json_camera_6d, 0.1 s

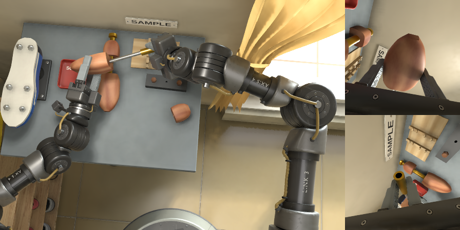R -58 -181 1171, -49 -31 82, 29 83 48, 17. L -225 -140 1197, 24 -95 22, -21 -27 -94, 70. Base. Camera 1286, 1 -23 -97
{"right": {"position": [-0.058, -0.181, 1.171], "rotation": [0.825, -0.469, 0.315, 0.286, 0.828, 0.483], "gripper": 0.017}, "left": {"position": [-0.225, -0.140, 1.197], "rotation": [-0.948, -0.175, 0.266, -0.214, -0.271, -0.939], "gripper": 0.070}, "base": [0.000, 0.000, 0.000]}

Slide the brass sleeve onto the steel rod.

{"right": {"position": [-0.083, -0.174, 1.174], "rotation": [0.825, -0.470, 0.315, 0.286, 0.827, 0.484], "gripper": 0.000}, "left": {"position": [-0.225, -0.139, 1.197], "rotation": [-0.947, -0.175, 0.269, -0.217, -0.269, -0.939], "gripper": 0.060}, "base": [0.000, 0.000, 0.000]}
